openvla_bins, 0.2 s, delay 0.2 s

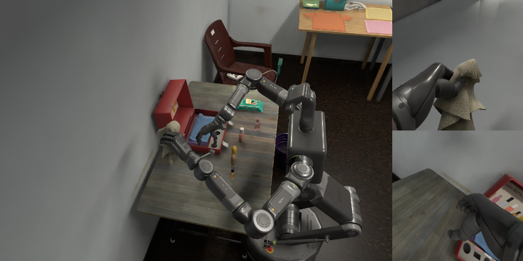R 63 75 1797, 2 84 55, -100 -2 7, 63, tips 15 7 124, 21 86 125, 4 86 125, -12 86 121, -28 89 109. L -130 35 1403, -77 -16 62, 19 86 47, 0, tips 37 -56 116, 17 -61 126, 5 -46 121, -12 -50 122, -27 -52 109. Base. Camera 2257, -4 -71 -71

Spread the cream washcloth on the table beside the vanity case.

128 128 128 128 128 128 168 128 128 128 128 128 128 128 128 128 128 128 128 128 128 128 120 133 143 123 136 107 0 128 128 128 128 128 128 128 128 128 128 128 128 128 128 128 128 128 128
